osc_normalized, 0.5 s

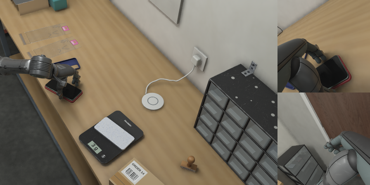R 619 -577 223, 58 68 -45, 79 -61 9, 114, tips 18 -13 147, 25 124 148, 5 125 149, -15 125 145, -33 123 122. L 449 520 27, -3 1 -100, -36 -93 0, 82, tips 18 -6 148, 28 -105 149, 8 -106 149, -12 -48 78, -26 -47 70. Camera 861 -404 1123, -7 66 -74, 98 17 7

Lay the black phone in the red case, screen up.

[0.000, 0.000, 0.000, 0.000, 0.000, 0.000, -1.00, 0.000, 0.000, 0.000, 0.000, 0.000, 0.000, 0.000, 0.000, 0.000, 0.000, 0.000, 0.000, 0.000, 0.000, 0.000, 0.189, 0.107, 0.137, 0.219, -0.116, -0.001, -0.43, 0.000, 0.000, 0.000, 0.000, 0.000, 0.000, 0.000, 0.000, 0.000, 0.000, 0.000, 0.000, 0.005, 0.000, 0.006]
